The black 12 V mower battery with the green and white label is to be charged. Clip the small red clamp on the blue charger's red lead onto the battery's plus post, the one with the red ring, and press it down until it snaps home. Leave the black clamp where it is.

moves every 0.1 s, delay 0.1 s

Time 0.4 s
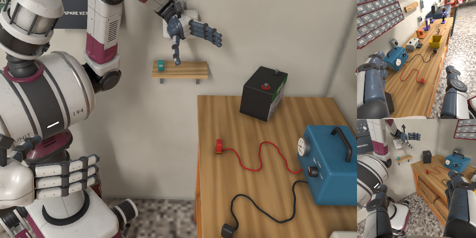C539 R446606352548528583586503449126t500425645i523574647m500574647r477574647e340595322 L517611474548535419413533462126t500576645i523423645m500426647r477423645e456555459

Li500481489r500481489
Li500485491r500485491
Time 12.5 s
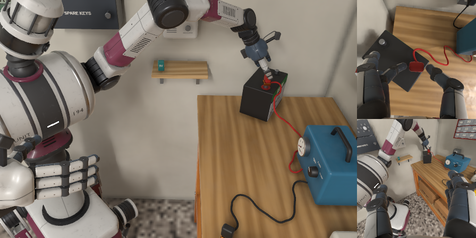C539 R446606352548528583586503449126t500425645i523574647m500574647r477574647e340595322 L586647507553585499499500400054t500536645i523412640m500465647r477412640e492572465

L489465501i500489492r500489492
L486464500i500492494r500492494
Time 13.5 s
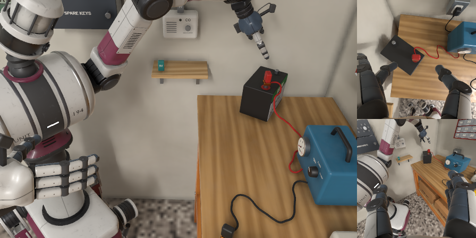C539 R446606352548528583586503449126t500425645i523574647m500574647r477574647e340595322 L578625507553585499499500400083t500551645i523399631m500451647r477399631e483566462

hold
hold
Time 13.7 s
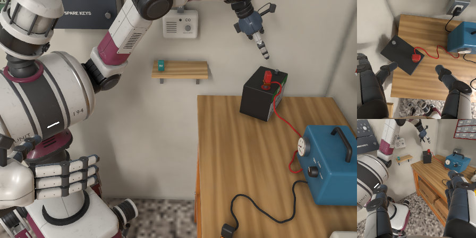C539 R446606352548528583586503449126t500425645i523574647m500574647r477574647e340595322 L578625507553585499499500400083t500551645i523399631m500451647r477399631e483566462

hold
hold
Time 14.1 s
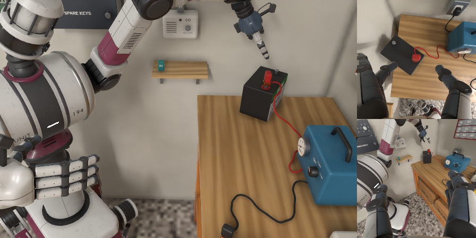C539 R446606352548528583586503449126t500425645i523574647m500574647r477574647e340595322 L578625507553585499499500400083t500551645i523399631m500451647r477399631e483566462

hold
hold
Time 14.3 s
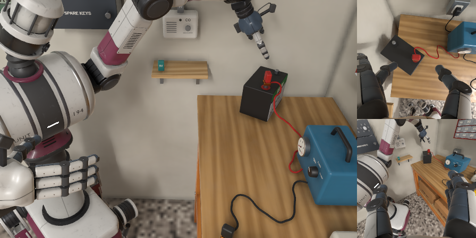C539 R446606352548528583586503449126t500425645i523574647m500574647r477574647e340595322 L578625507553585499499500400083t500551645i523399631m500451647r477399631e483566462

done
